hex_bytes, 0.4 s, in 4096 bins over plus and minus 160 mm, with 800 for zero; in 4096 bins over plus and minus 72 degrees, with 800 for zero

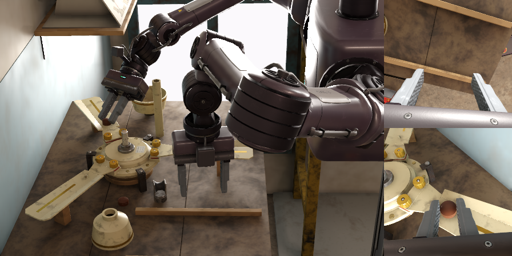R -238 781 1404, -45 57 -69, -84 0 54, 23. L 0 718 1001, 0 100 1, 99 0 12, 67. Base. Camera 861, -2 50 86, 100 3 0

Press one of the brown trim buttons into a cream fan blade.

7B57FF82F8007F2810E507FF8067FE800800800637800800800
